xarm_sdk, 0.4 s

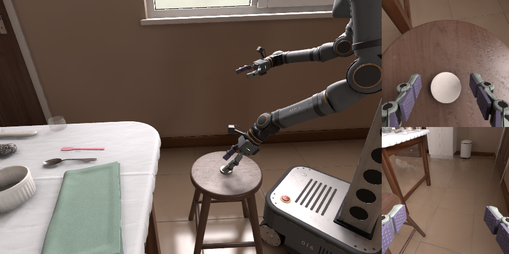R 548 -95 718, 46 85 -26, 87 -48 -5, 106. L 328 335 491, 51 35 -79, 58 -82 1, 71. Camera -100 970 1054, 62 -63 -46, -73 -68 -4
right.set_servo_cartesian([548.0, -95.4, 718.1, -168.7, -74.5, 50.1])
right.set_gripper_position(849)
left.set_servo_cartesian([328.1, 335.2, 490.9, 179.5, -38.1, 35.6])
left.set_gripper_position(572)

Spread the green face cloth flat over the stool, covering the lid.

right.set_servo_cartesian([548.0, -95.6, 718.1, -168.9, -74.5, 50.3])
left.set_servo_cartesian([376.6, 374.9, 571.8, 177.0, -40.5, 40.5])
left.set_gripper_position(532)
